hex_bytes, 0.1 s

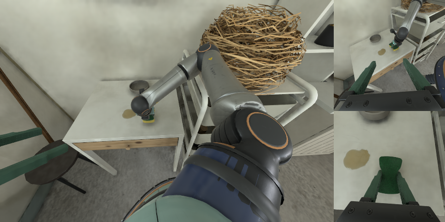R -103 482 411, -3 85 53, 100 0 5, 40. L -270 230 118, 31 55 77, 90 8 -43, 80. Camera 530, 0 74 67, 100 0 0

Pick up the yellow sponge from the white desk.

86A7918708237FE7C8866800800800800800800000
